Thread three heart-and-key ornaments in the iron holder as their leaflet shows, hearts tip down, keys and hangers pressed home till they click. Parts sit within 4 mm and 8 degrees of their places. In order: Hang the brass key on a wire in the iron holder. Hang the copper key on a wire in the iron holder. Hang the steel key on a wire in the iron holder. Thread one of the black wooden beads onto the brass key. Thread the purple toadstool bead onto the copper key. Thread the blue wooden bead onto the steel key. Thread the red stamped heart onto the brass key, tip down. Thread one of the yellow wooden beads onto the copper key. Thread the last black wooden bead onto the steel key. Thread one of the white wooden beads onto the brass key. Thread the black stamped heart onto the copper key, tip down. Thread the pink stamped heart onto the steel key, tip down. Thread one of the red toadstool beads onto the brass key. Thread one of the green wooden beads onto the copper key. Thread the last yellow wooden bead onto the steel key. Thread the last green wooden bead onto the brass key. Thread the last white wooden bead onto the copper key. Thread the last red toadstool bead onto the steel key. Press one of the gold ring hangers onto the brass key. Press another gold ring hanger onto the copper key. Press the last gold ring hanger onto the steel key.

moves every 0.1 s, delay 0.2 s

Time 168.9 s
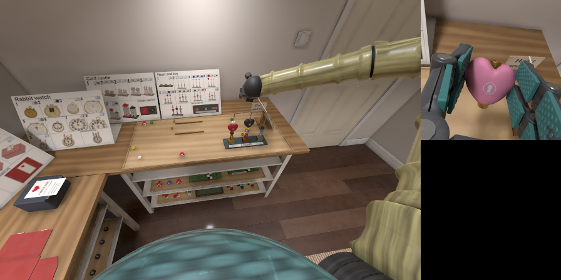C545 R549600438511554584599500487051e632521326 E493545

R526487456525492499500e543521455
R526495458524492500500e538520456
R526503461521492501500e538533457
R526509468518493501500e532535462
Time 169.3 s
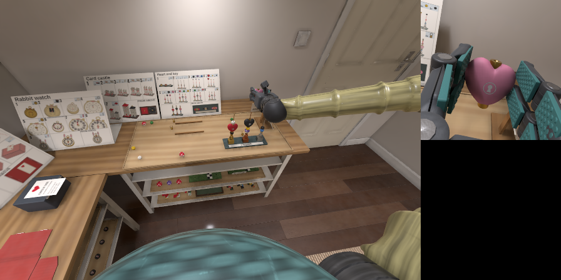C545 R558589417498517599600500502051e654531306 E493545

R520512480513495501500e521528474
R511510491507498500500e514521484
R505506498e506510493
R502503500501500500500e502502497
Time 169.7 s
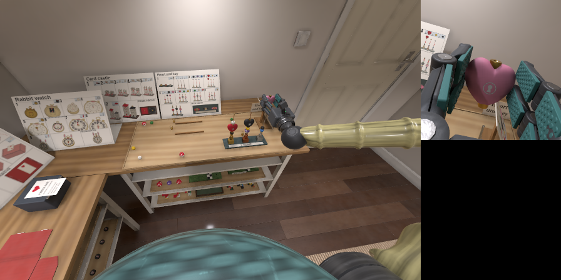C545 R567591403487490599599500513051e667545291 E493545

hold
hold
hold
hold
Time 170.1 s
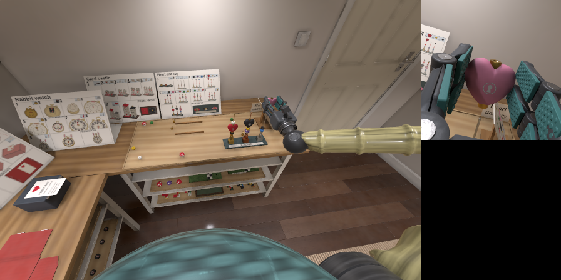C545 R569592402486488598599500514051e668547289 E493545

hold
hold
R500502501
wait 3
R500505500499501500500
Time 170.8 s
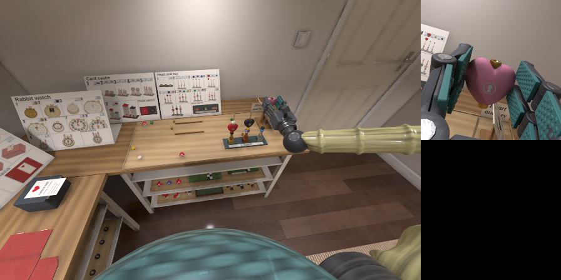C545 R569593403487488598599500514051e668547289 E493545

R500509500498502500500
R499511501499502500500
R499510500
R499509500
